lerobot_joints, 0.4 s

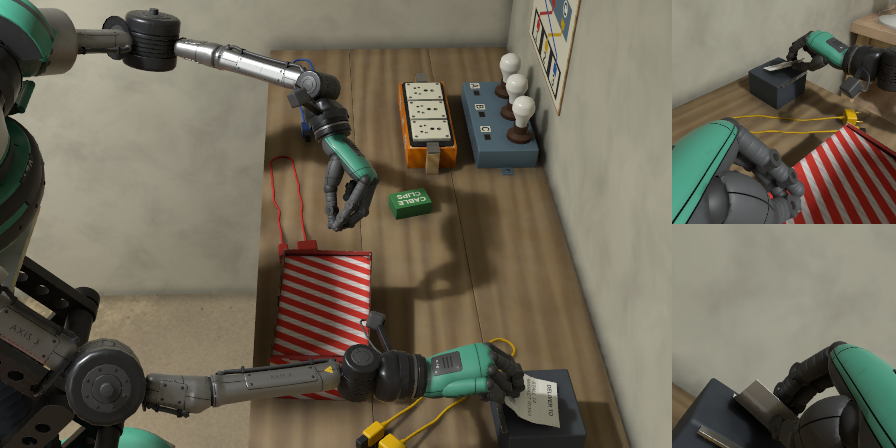R joints 49 16 -37 47 -50 -12 87, 781 -200 112, 71 1 -71, 71 3 71, 0, tips 15 44 123, 23 57 124, 6 53 124, -10 43 56, -22 42 51. L joints 63 44 -63 83 103 -52 5, 551 87 178, -30 -54 -79, -87 50 0, 0, tips 15 -41 124, 23 -50 125, 7 -50 125, -10 -41 61, -21 -40 55. Torso joints 321. Base. Camera 521 -1039 1155, 2 75 -66, 100 -3 0
{"right_j1.pos": 48.8, "right_j2.pos": 16.1, "right_j3.pos": -37.0, "right_j4.pos": 47.0, "right_j5.pos": -49.9, "right_j6.pos": -11.9, "right_j7.pos": 87.5, "right_grip.pos": 0, "right_thumb_x.pos": 15.1, "right_thumb_y.pos": 44.2, "right_thumb_z.pos": 123.0, "right_index_x.pos": 23.2, "right_index_y.pos": 56.6, "right_index_z.pos": 123.7, "right_middle_x.pos": 6.4, "right_middle_y.pos": 52.9, "right_middle_z.pos": 124.3, "right_ring_x.pos": -10.4, "right_ring_y.pos": 43.2, "right_ring_z.pos": 55.7, "right_little_x.pos": -22.0, "right_little_y.pos": 41.7, "right_little_z.pos": 50.9, "left_j1.pos": 63.4, "left_j2.pos": 44.2, "left_j3.pos": -63.2, "left_j4.pos": 83.3, "left_j5.pos": 103.1, "left_j6.pos": -52.3, "left_j7.pos": 5.4, "left_grip.pos": 0, "left_thumb_x.pos": 15.1, "left_thumb_y.pos": -41.3, "left_thumb_z.pos": 124.4, "left_index_x.pos": 23.4, "left_index_y.pos": -50.4, "left_index_z.pos": 125.5, "left_middle_x.pos": 6.6, "left_middle_y.pos": -50.1, "left_middle_z.pos": 125.2, "left_ring_x.pos": -9.8, "left_ring_y.pos": -41.0, "left_ring_z.pos": 61.4, "left_little_x.pos": -21.2, "left_little_y.pos": -40.2, "left_little_z.pos": 55.5, "t1.pos": 321.2, "forward.pos": 0.0, "left.pos": 0.0, "turn_left.pos": 0.0}

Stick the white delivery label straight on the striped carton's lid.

{"right_j1.pos": 57.9, "right_j2.pos": 15.7, "right_j3.pos": -43.5, "right_j4.pos": 40.8, "right_j5.pos": -37.3, "right_j6.pos": -11.7, "right_j7.pos": 81.4, "right_grip.pos": 0, "right_thumb_x.pos": 15.5, "right_thumb_y.pos": 57.0, "right_thumb_z.pos": 117.4, "right_index_x.pos": 22.3, "right_index_y.pos": 50.6, "right_index_z.pos": 121.5, "right_middle_x.pos": 5.2, "right_middle_y.pos": 41.7, "right_middle_z.pos": 118.0, "right_ring_x.pos": -10.6, "right_ring_y.pos": 43.5, "right_ring_z.pos": 55.5, "right_little_x.pos": -21.6, "right_little_y.pos": 41.7, "right_little_z.pos": 50.9, "left_j1.pos": 63.3, "left_j2.pos": 44.2, "left_j3.pos": -63.2, "left_j4.pos": 83.3, "left_j5.pos": 103.1, "left_j6.pos": -52.3, "left_j7.pos": 5.4, "left_grip.pos": 0, "left_thumb_x.pos": 15.3, "left_thumb_y.pos": -44.6, "left_thumb_z.pos": 123.5, "left_index_x.pos": 22.8, "left_index_y.pos": -48.3, "left_index_z.pos": 124.7, "left_middle_x.pos": 6.3, "left_middle_y.pos": -47.7, "left_middle_z.pos": 124.0, "left_ring_x.pos": -10.0, "left_ring_y.pos": -40.7, "left_ring_z.pos": 62.0, "left_little_x.pos": -20.7, "left_little_y.pos": -39.4, "left_little_z.pos": 56.1, "t1.pos": 321.3, "forward.pos": 0.0, "left.pos": 0.0, "turn_left.pos": 0.0}
